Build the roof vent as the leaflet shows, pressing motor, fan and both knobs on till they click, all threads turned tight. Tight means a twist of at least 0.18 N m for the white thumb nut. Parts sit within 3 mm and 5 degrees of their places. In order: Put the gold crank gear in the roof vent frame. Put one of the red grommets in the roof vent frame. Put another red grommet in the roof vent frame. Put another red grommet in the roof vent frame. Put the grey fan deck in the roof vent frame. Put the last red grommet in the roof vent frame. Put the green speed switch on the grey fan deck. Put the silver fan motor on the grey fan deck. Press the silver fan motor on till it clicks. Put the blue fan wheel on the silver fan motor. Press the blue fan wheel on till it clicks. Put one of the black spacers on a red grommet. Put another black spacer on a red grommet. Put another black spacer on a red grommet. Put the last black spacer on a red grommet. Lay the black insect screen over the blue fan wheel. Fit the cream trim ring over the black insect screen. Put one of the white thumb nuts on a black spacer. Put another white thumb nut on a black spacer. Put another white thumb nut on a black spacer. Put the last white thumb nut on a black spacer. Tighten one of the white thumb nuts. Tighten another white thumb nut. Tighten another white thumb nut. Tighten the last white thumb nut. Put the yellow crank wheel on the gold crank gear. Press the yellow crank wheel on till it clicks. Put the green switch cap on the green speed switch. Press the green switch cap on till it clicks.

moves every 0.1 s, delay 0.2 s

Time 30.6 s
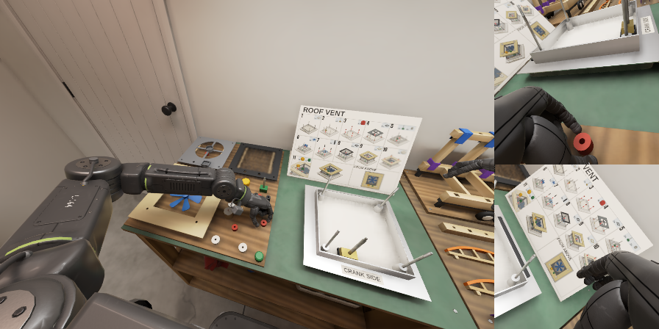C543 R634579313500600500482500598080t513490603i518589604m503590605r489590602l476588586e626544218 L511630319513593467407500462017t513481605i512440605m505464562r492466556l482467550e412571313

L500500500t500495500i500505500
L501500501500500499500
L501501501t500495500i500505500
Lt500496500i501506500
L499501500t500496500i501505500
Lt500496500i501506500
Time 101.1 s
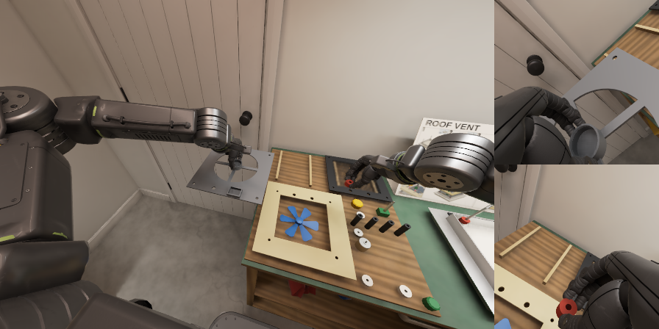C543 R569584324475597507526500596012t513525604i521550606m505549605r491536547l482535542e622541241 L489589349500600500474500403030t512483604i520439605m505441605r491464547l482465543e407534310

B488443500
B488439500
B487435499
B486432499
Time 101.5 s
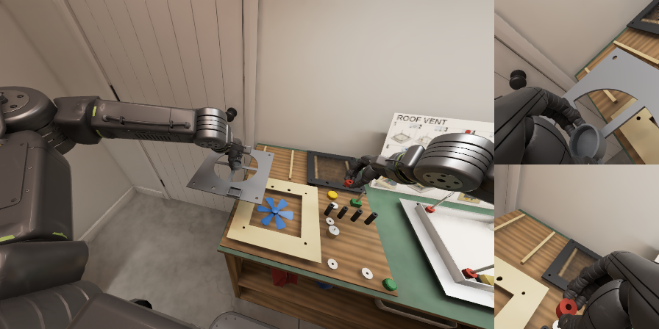C543 R569584324475597507526500597012t513525604i521550606m505549605r491536547l482535542e624541240 L489589349500600500474500403030t512483604i520439605m505441605r491464547l482465543e409534309

B486430499
B486428499
Rt503511498m500498499 B486427499
Ri497491497 B485426499
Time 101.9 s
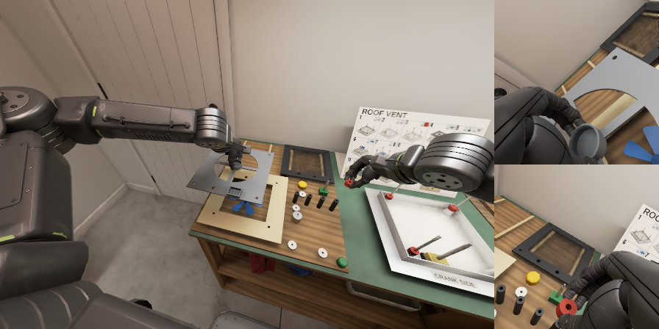C543 R569584324475597507526500597012t513525604i521550606m505549605r491536547l482535542e623541240 L488589349500600500474500403030t512483604i520439605m505441605r491464547l482465543e408534310

Rt503511497 Lt505464485 B486427499
Ri498490496 B486428500
B486430500
B486431499
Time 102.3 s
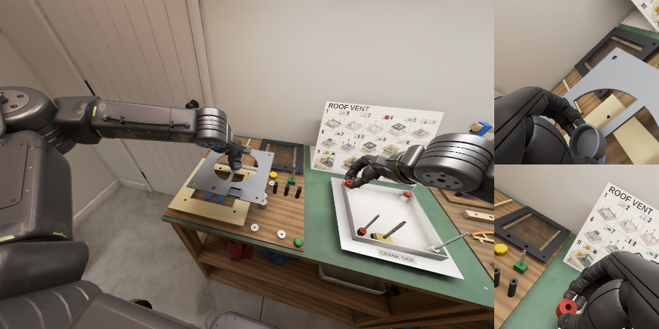C543 R569584324475597507526500597012t513525605i520551606m505549605r491536547l482535542e619541242 L488589349500600500474500403030t512483604i520439605m505441605r491464547l482465543e405534311

Rt502512497 B487434499
B488438499
Rt502513496 B488442500
Rt503513496m500498499 B489446500
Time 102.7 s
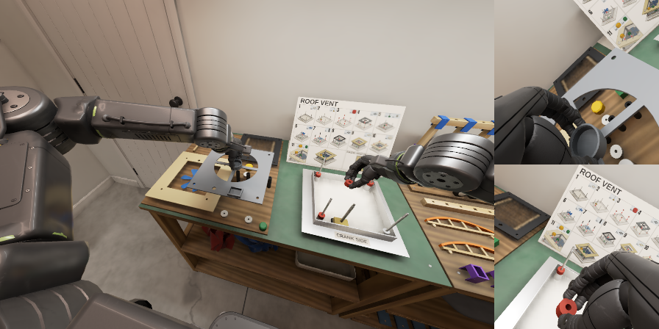C543 R569584324475597507526500597012t513525605i521550605m505549605r491536547l482535542e620541242 L488589349500600500474500403030t513483604i520439605m505441605r491464547l482465543e405534311

B490452500
Ri497490496 B492457499
B493463499
B494469500
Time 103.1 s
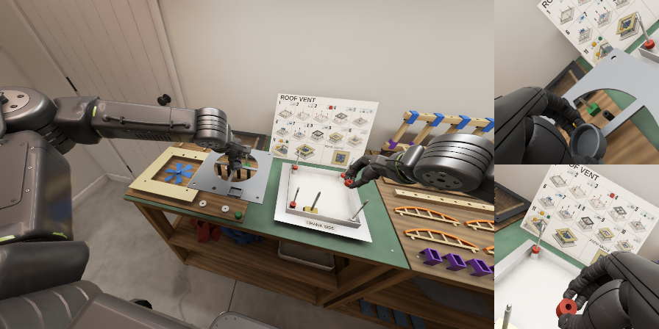C543 R569585325475596507526500597012t513525605i521550606m506549605r491536547l482535542e622541241 L488589349500600500474500403030t513483604i520439605m505441605r491464547l482465543e408534310

B495476500
B496482500
B498489500
hold
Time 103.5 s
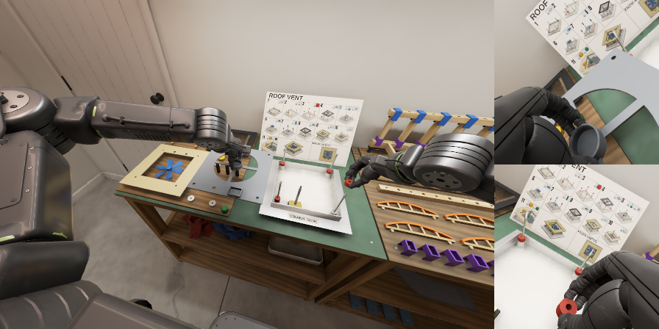C543 R569585325475596507526500597012t513525605i519551605m506549605r491536547l482535542e621541241 L488589349500600500474500403030t513483604i520439605m505441605r491464547l482465543e407534310

hold
hold
hold
hold
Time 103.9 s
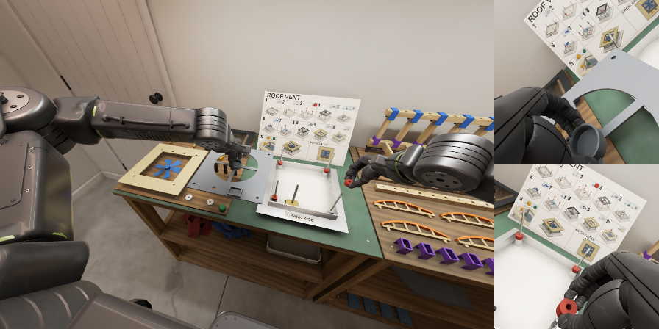C543 R569584324475597507526500597012t513525605i519551605m506549605r491536547l482535542e623541240 L488590349500600500474500403030t513483604i520439605m505441605r491464547l482465543e408534309

hold
hold
hold
R499499499
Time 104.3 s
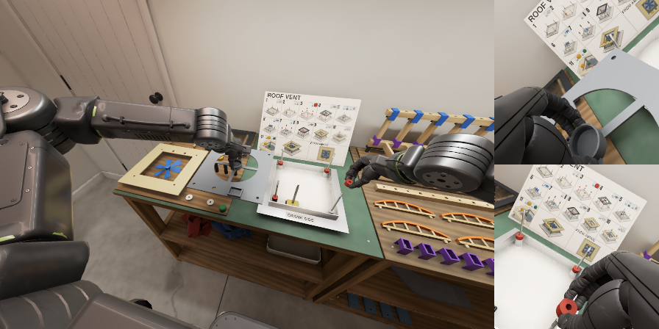C543 R569584324475597507526500597012t513525605i519551605m506549605r491536547l482535542e623541240 L488589349500600500474500403030t513483604i520439605m505441605r491464547l482465543e408534310

R500495499
R500494500t501513496
R501506501500499500500
R501522502
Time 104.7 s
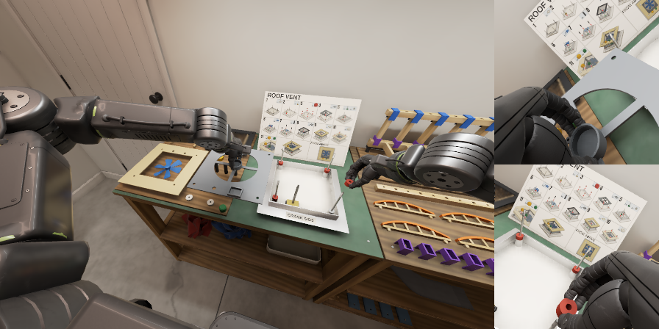C543 R569584324475597507526500597012t513525605i519551605m506549605r491536547l482535542e623541240 L488589349500600500474500403030t513483604i520439605m505441605r491464547l482465543e408534310

R501531502
R501530501
R500520500
hold
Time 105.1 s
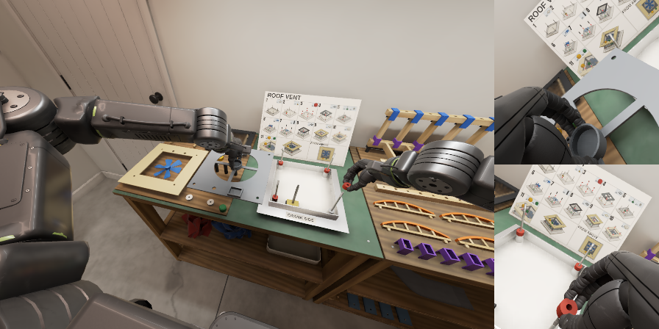C543 R570591325475597506525501597012t512526604i519550605m506549605r491536547l482535542e623544241 L488589349500600500474500403030t513483604i520439605m505441605r491464547l482465543e408534310

hold
hold
hold
R500499499501500500500
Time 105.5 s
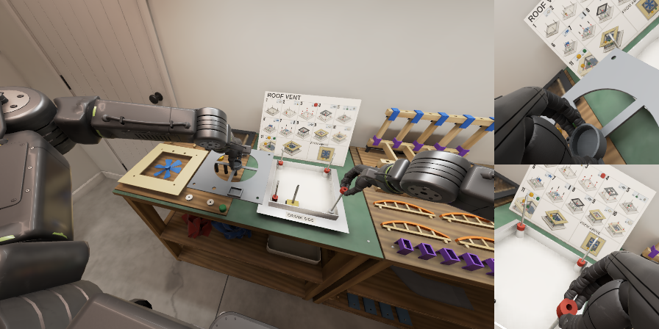C543 R570594325475597506525500597012t512525604i519550605m506549605r491536547l482535542e623545241 L488589349500600500474500403030t513483604i520439605m505441605r491464547l482465543e408534310

R500499499502500499500
R500499499503500499500
R500501499503500499500
R500503499
R500505499
R500506499
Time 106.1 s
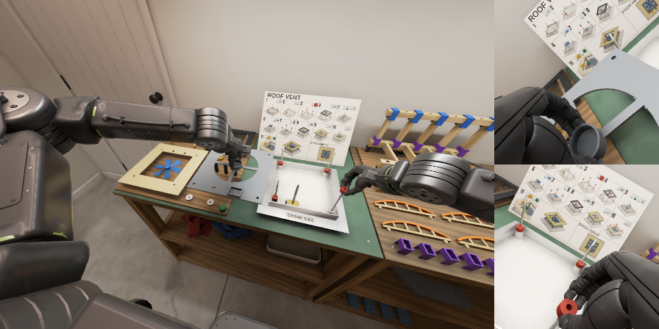C543 R570594326476597509525498597012t512526604i519550605m506549605r491536547l482535542e624546241 L488589349500600500474500403030t513483604i520439605m505441605r491464547l482465543e408534310

hold
hold
Rt503512497
hold
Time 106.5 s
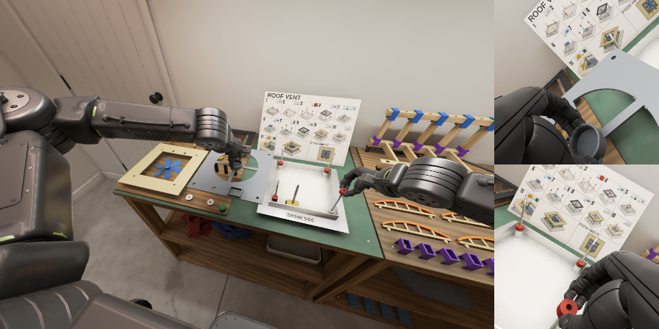C543 R570596326476597509525497597012t512525604i519550605m506549605r491536547l482535542e624547241 L488589349500600500474500403030t513483604i520439605m505441605r491464547l482465543e408534310

hold
R500508499
R500517499
R500529499e500508504
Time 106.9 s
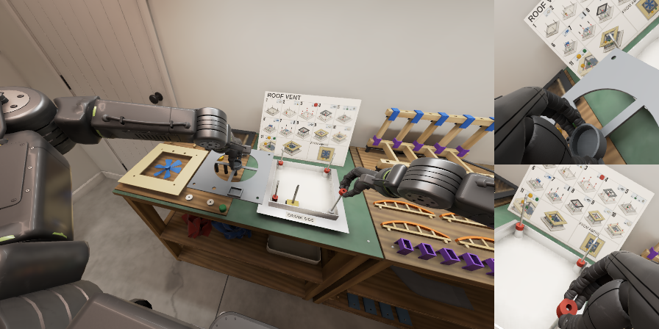C543 R570596326476597509525497597012t512525605i519550605m506549605r491536547l482535542e624547241 L488589349500600500474500403030t513483604i520439605m505441605r491464547l482465543e408534310

R500536499
R499540499
R499541499
R499537499
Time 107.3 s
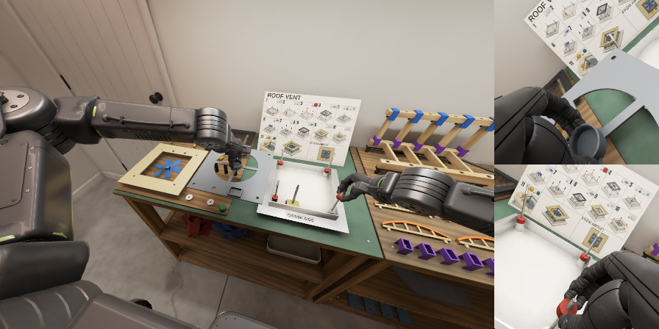C543 R570603326476597509525497597012t512525605i519550605m506549605r491536547l482535542e624549242 L488589349500600500474500403030t513483604i520439605m505441605r491464547l482465543e408534310

R500531498
R500520498
hold
R499504499
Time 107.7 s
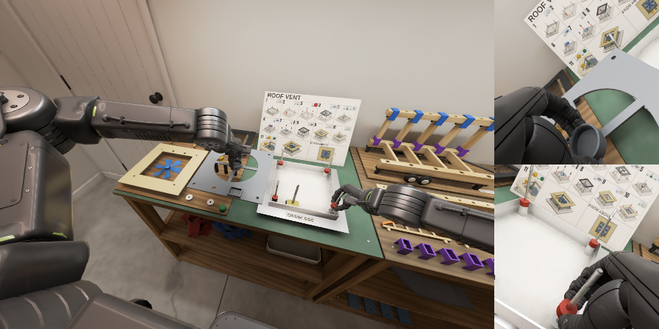C543 R570615326476597509525497597012t512525605i519550605m506549605r491536547l482535542e623554244 L488589349500600500474500403030t513483604i520439605m505441605r491464547l482465543e408534310

hold
hold
hold
R500498499t502510498i499492498 L509499500
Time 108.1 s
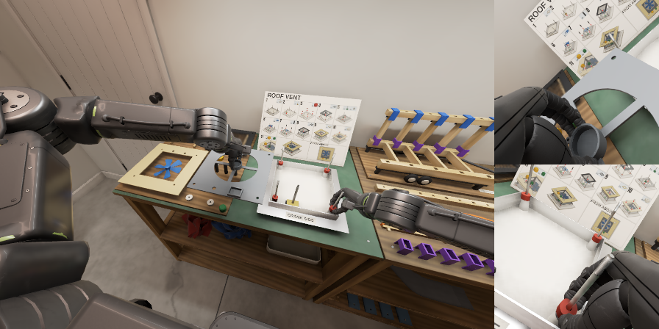C543 R570618326476597509525497597012t512525605i519550605m506549605r491536547l482535542e623555244 L488589349500600500474500403030t513483604i520439605m505441605r491464547l482465543e408534310

Rt501503499i500497499m500499500 L520499501
R500497499t500499500i500501500m500501500 L535498504
R500496499t500499500m500502500 L547498506
R500487499t500498500i499502500m500502500 L556498507500499500500e556492521
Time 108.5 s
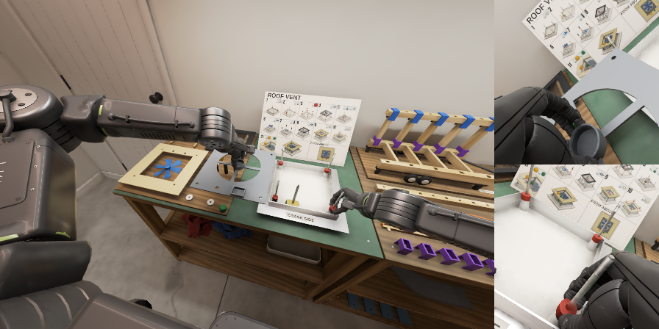C543 R570618326476597509525497597013t512524605i520551606m506549605r491536547l482535542e623555244 L492589349500600500474500403030t513483604i520439605m505441605r491464547l482465543e411534311

R500475499t500498500i500502500m500503500 L561498507
R499457499t500495500i500506500m500507500r500499501l500499501e501480495 L563498506
R501443498500499499500i500507500m500508500e502475491 L564498506
R510435497500497498500r500500504l500499503e503473484 L564498507
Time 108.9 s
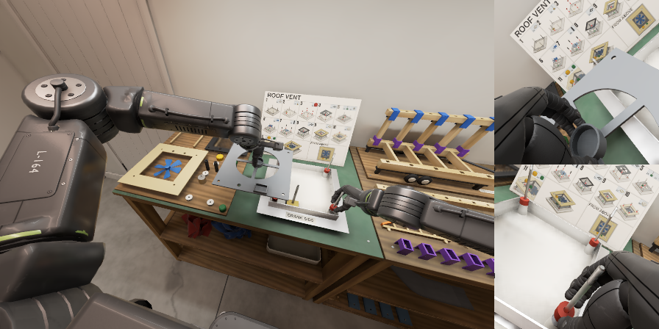C543 R570611326476597509525497597020t512521605i520554606m506553605r492536547l482535543e623553243 L511589352499600499475499403030t513483604i520439605m505441605r491464547l482465543e430531318

R522437495500494497500t501499500r500499504 L564498507
R542449492499489494500r500499506l501499505 L565498507501499499500
R559463489499485492500 L565498507
R571474487499482491500r500500504 L561499507e564509494
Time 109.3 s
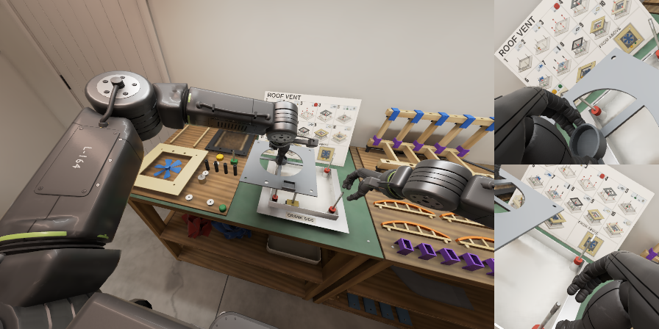C543 R576593325478597508520496598028t513518605i519560606m506559605r492534552l482534546e625545236 L531589355499600499475499403030t513483604i520439605m505441605r491464547l482465543e451532321

R576478486499481490500r500500502 L554502506
R578480486499481489500l500500501 L539508504
R577480486499481489500l500500501 L523513502
R573481487499481489500l500500501 L510512501
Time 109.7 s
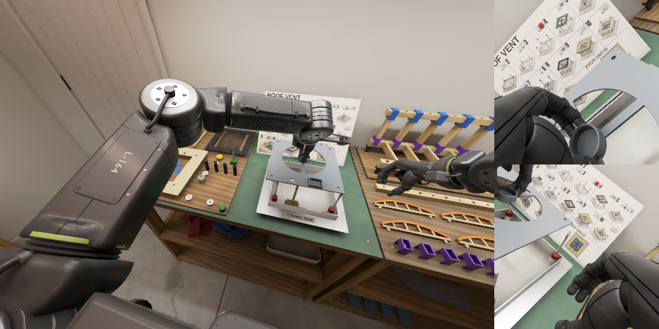C543 R599585321487599503501497600028t513518605i519560606m506559605r492534555l482533549e626547224 L548590357499600499476499403030t513483604i520439605m505441605r491464547l482465543e468535319

R567483488499482490500
R555486490499485492500 L500503500500500500500
R542489492499489493500
R525493494
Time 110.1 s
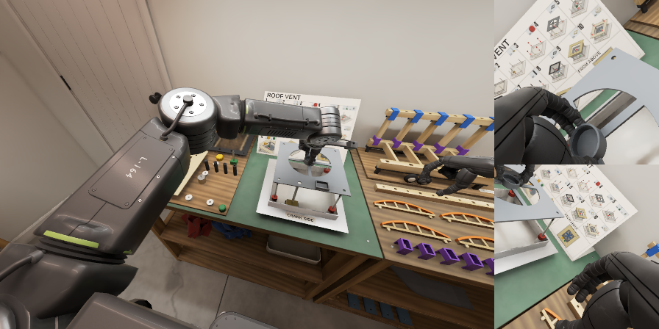C543 R619581318496600501484498599028t513518605i519560606m506559605r492534555l482533550e626548221 L552593358500600500476500403030t513483604i520439605m505441605r491464547l482465543e471538319

R512496496500497497500
R503498498
hold
hold
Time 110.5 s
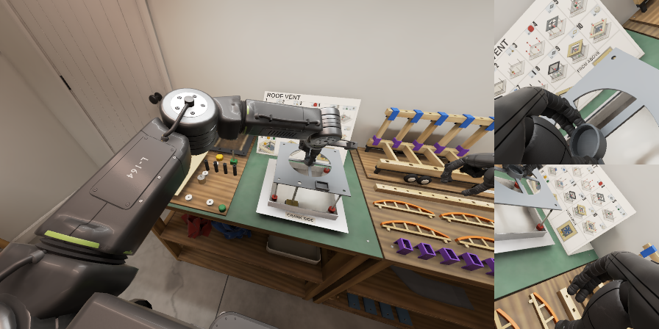C543 R628579316500600500477500597028t513518605i519560606m506559605r492534555l482533550e626548221 L552593358500600500476500403030t513483604i520439605m505441605r491464547l482465543e471538318

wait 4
R497499499
hold
hold
hold
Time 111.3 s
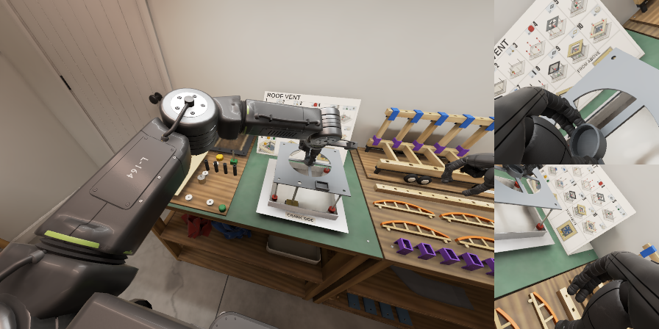C543 R628579316500600500476500597028t513518605i519560606m506559605r492534555l482533550e626548221 L552593358500600500476500403030t513483604i520439605m505441605r491464547l482465543e472538318

hold
L497499499
hold
R499498499 L497502499500499500500
L497504499
L498506499
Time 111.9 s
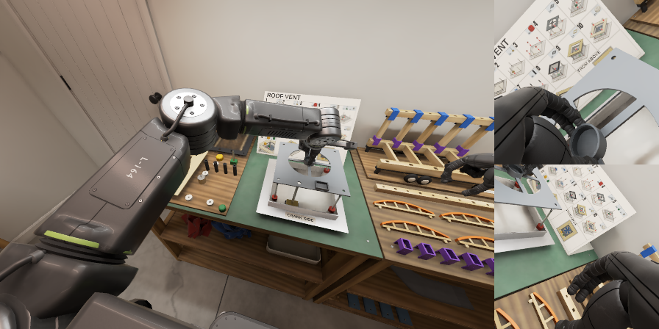C543 R628579316500600500477500597028t513518605i519560606m506559605r492534555l482533550e626548221 L551593358500600500476500403030t513483604i520439605m505441605r491464547l482465543e471538319

L498506499
L498507499
L498507499
R498499499 L498507499
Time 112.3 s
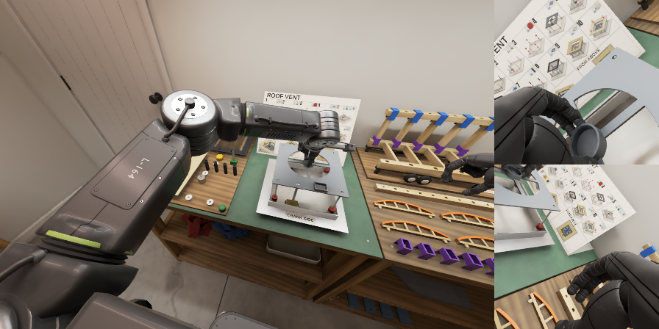C543 R628579316500600500477500597028t513518605i519560606m506559605r492534555l482533550e626548221 L551595358500600500477500403030t513483604i520439605m505441605r491464547l482465543e471539319

L498507499
L499505499
hold
hold
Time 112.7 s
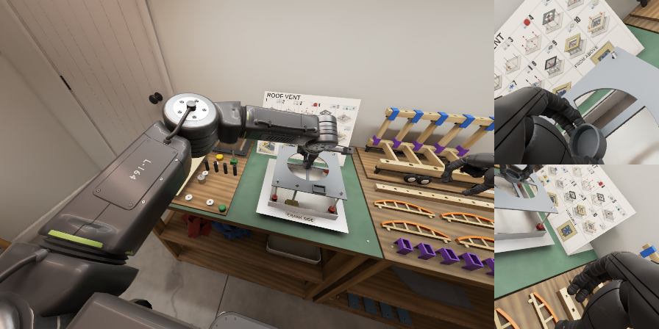C543 R628579316500600500477500597028t513518605i519560606m506559605r492534555l482533550e626548221 L551598358500600500477500403030t512483604i520439605m506441605r491464547l482465543e471540319

hold
hold
L498506499
L498515499
L498523499
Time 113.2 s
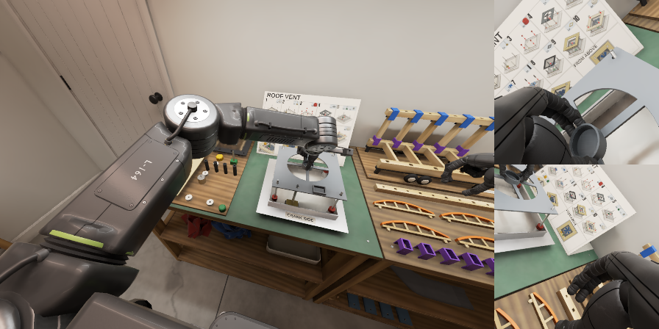C543 R628579316500600500477500597028t513518605i519560606m506559605r492534555l482533550e626548221 L551599358500600500477500403030t512483604i520439605m506441605r491464547l482465543e472541319

L498527499e506515501
L499529500t506463485i497521493e506515500
L499528499e506515500
L498527499e506516500
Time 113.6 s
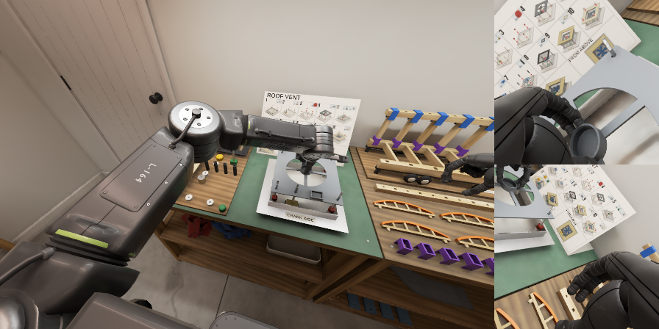C543 R628579316500600500477500597028t513518605i519560606m506559605r492534555l482533550e626548221 L551606358500600500477500403030t512483604i520439605m506441605r491464547l482465543e472544320

L498524499e504513499
Re500498503 L498517499
hold
hold
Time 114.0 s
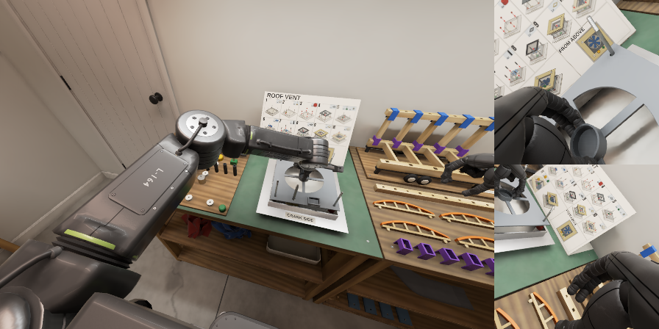C543 R628579316500600500477500597028t513518605i519560606m506559605r492534555l482533550e626548221 L551614358500600500477500403030t512483604i520439605m506441605r491464547l482465543e473548320

hold
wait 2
L499499499
Lt503480495i499511498m500508498
Lt500499500i500501500m500501500
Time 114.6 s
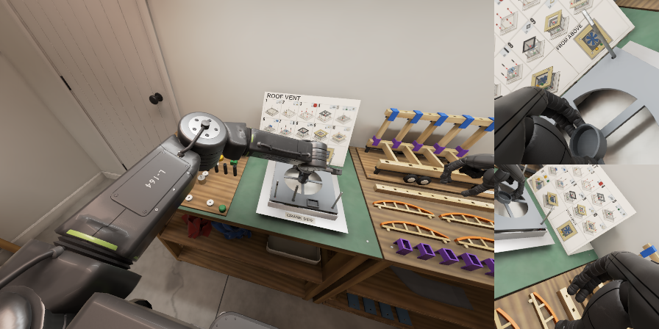C543 R628579316500600500477500597028t513518605i519560606m506559605r492534555l482533550e626548221 L551616358499600499477499403030t512483604i520439605m506441605r491464547l482465543e474549319

L499498499t500501500i500499500m500499500
Lt500501500i499499500m500499500
L499497499t500501500i499498500m500498500
L498497499t500502500i500498500m500497500
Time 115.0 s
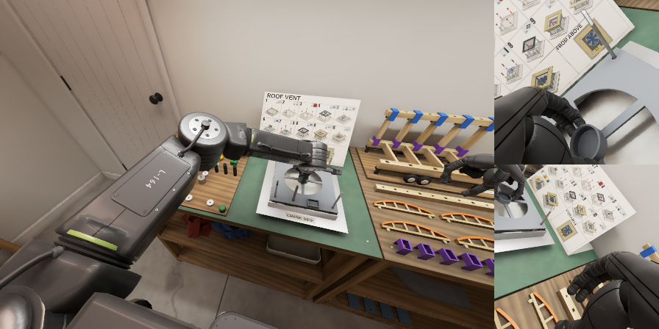C543 R628579316500600500477500597028t513518605i519560606m506559605r492534555l482533550e626548221 L551616358499600499477499403035t512486605i520437605m505439606r491464547l482465543e474549319

L498497499t500508499i500492499m500491499r500501503l500501503
L498497499t500507500i500492500
L497492499t500504500i500495500m500495500r500502506l501501505
L493483500500501499500t501500500i501500500m500499500r500500503l501501502
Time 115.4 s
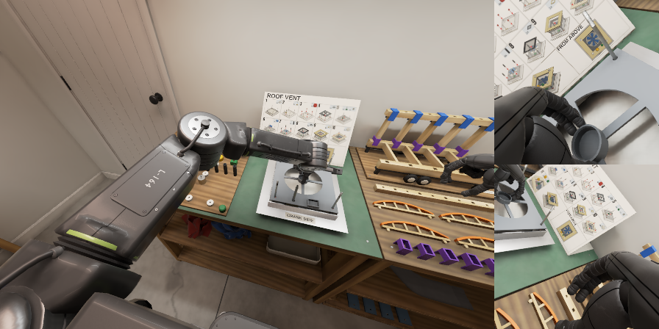C543 R628579316500600500477500597028t513518605i519560606m506559605r492534555l482533550e626548221 L551616358500600500477500403040t512488605i519434605m506435606r491464547l482465543e474549320

L480475501500504499500r500500503l500500501
L459473504500507500500t500498500r500500502l500500501
L439475506500510500500i500501500
L425476508500512500500r500500502e421481507
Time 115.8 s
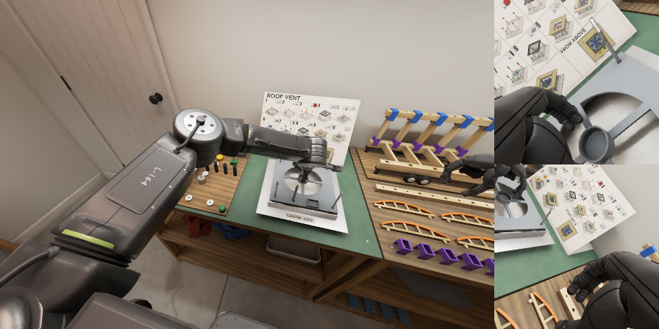C543 R628579316500600500477500597028t513518605i519560606m506559605r492534555l482533550e626548221 L549612358500600500476500403049t513492604i520430605m506430605r491465552l482467547e471547320

L418476509500514500500l500500501e414481500
L415476508500514500500r500500501l500500501e413485493
L414475508500514500500r500501501e414489486
L414476508499514500500l501500501e415494479
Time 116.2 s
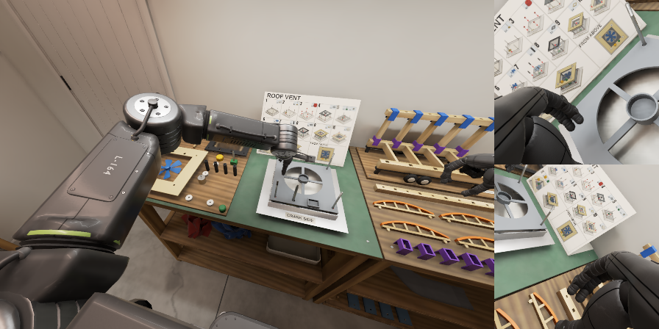C543 R628579316500600500476500597028t513518605i519560606m506559605r492534555l482533550e626548221 L527603361500600500463500407047t512490604i520431605m506431605r491465555l482467548e442539322

L414476508499515500500e419498473
L414477508499515500500e424502468
L414476509500515500500e430505464
L413476509500514500500e437508462
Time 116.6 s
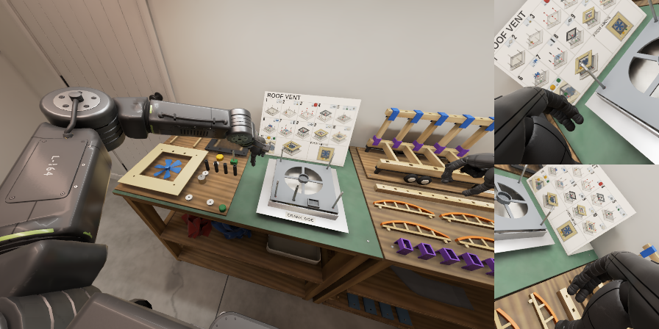C543 R628579316500600500476500597028t513518605i519560606m506559605r492534555l482533550e626548221 L504596364501600500451500413047t512490605i520431605m506431605r491466556l482467549e422537317

L414476509500514500500e444511461
L414476509500514500500e452512462
L416477509500514500500
L420478508500514500500
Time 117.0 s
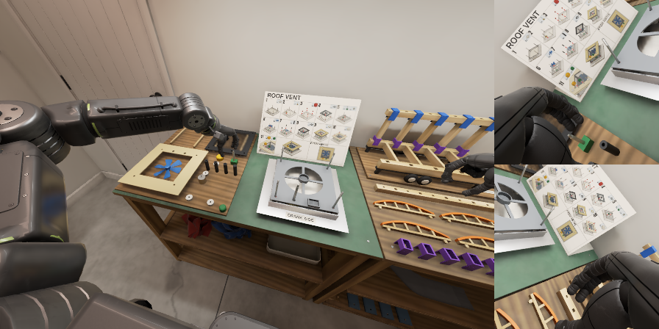C543 R628579316500600500476500597028t513518605i519560606m506559605r492534555l482533550e627548221 L475588367501600500436501423047t512490605i520431605m506431605r491466556l482467549e397540303

L430481507500512500500
L443484505500510500500
L460489503500507501500
hold
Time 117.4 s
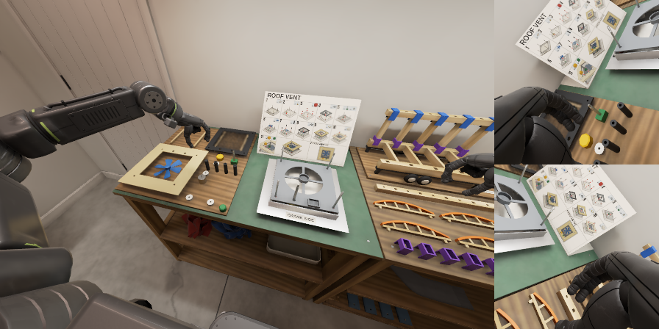C543 R628579316500600500477500597028t513518605i519560606m506559605r492534555l482533550e627548221 L451582370501600500426501433047t512490605i520431605m506431605r491466556l482467549e389544294

L490497500
hold
L499499499500500500500
hold
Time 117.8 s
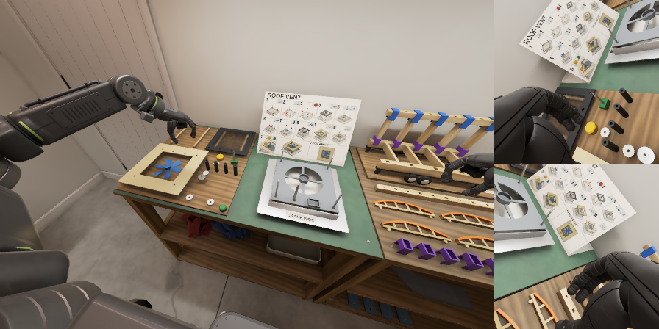C543 R628579316500600500477500597028t513518605i519560606m506559605r492534555l482533550e627548221 L444580371501600500423501436047t512490605i520431605m506431605r491466556l482467549e388544293

hold
Ri501501500
Rt499494501i499509502m499494497
Rt500483501i497519501m499480481
Rt500475499i496525499m499479468
Rt500477497i494520496m502486467
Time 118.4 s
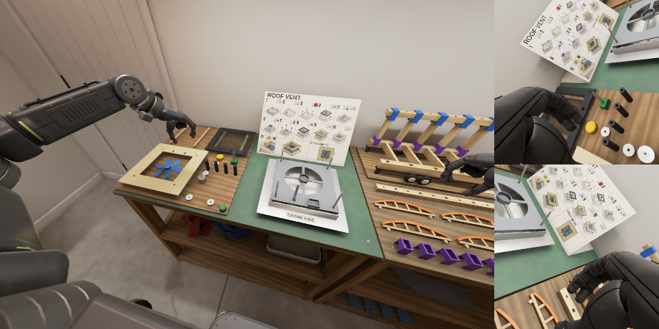C543 R628579316500600500477500597032t512516606i519565607m505556603r492534555l482533550e627548221 L443580371500600500423500436047t512490605i520431605m506431605r491466556l482467549e387544293

Rm501495479
Rm500498490
Rm500499495
Rm500500496
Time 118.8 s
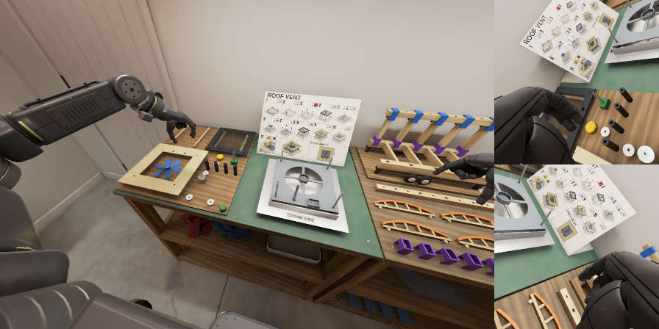C543 R628579316500600500477500597058t512491603i513588604m505537568r492534555l482533550e627548221 L443580371500600500423500436047t512490605i520431605m506431605r491466556l482467549e387544293

B501501500
B505508500
B511519501
B519532502
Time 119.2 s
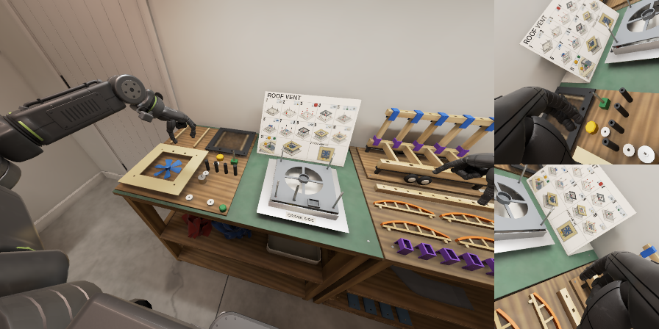C543 R628579316500600500477500597060t512490603i513589603m505536563r492534555l482533550e627548221 L443579371500600500423500436047t512490605i520431605m506431605r491466556l482467549e387544293

B525542503
B530550503
B532554503
B533556503
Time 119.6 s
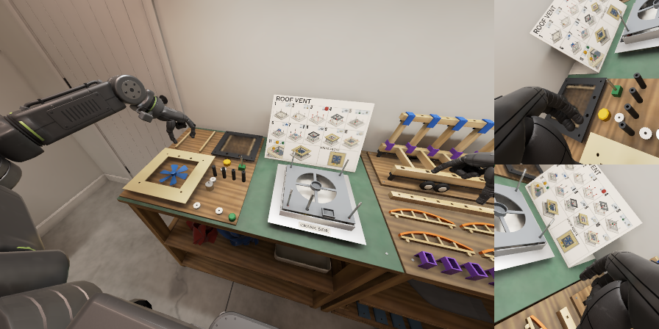C543 R628579317500600500476500597060t512490603i513589603m505536563r492534555l482533550e626548222 L443580371500600500423500436047t512490605i520431605m506431605r491466556l482467549e387544294

B532554503
B530550503
B525543503
B519533502
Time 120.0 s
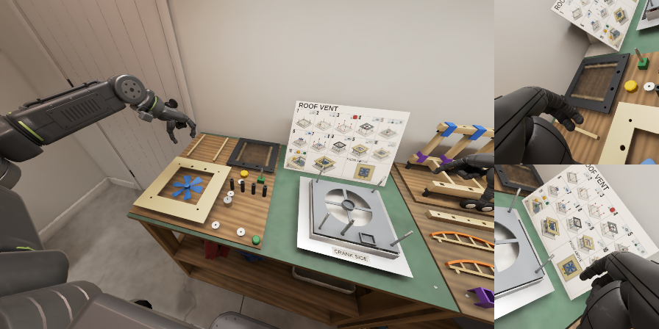C543 R628578316500600500477500597060t512490603i513589603m505536563r492534555l482533550e629548219 L444580370501600500423501436047t512490605i520431605m506431605r491466556l482467549e390544291

B513521501
B506509501
hold
hold
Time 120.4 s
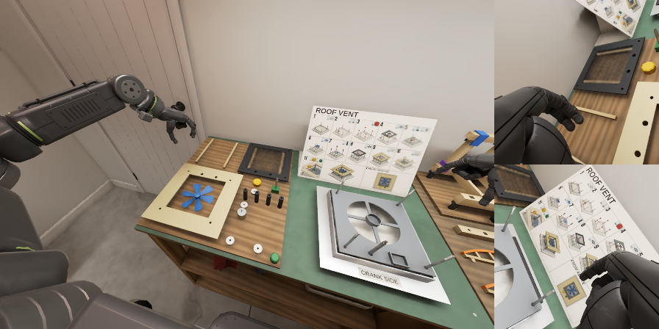C543 R629578315501600500477500597060t512490603i513589603m505536563r492534555l482533550e628548220 L444580370501600500423501436047t512490605i520431605m506431605r491466556l482467549e389544292

hold
hold
hold
hold
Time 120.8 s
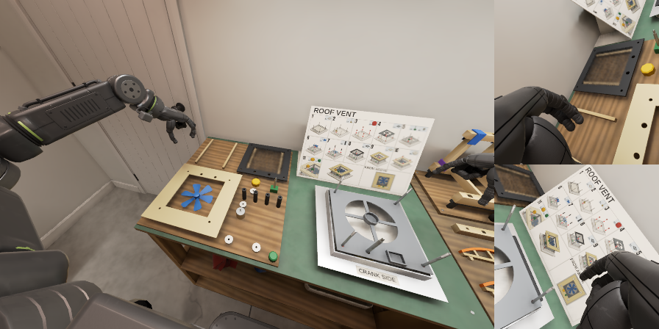C543 R628579316500600500476500597060t512490603i513589603m505536563r492534555l482533550e626548222 L443579371500600500423500436047t512490605i520431605m506431605r491466556l482467549e387544294

hold
hold
hold
hold
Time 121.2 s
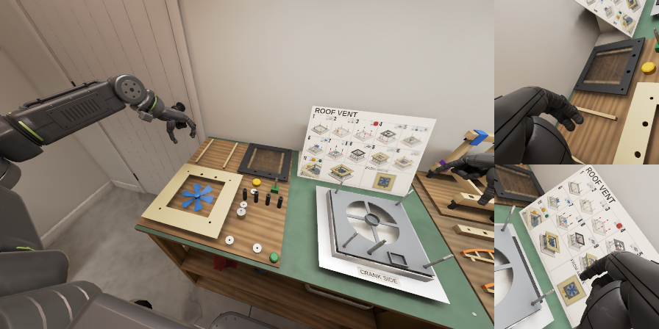C543 R628579316500600500477500597060t512490603i513589603m505536563r492534555l482533550e627548221 L443580371500600500423500436047t512490605i520431605m506431605r491466556l482467549e387544293

hold
R488502503499497501500t500505502i500495502
R475505508499493501500t500512502i500486502
R456509516498487502500t500516501i500483501
R441513522497482503500i500487500
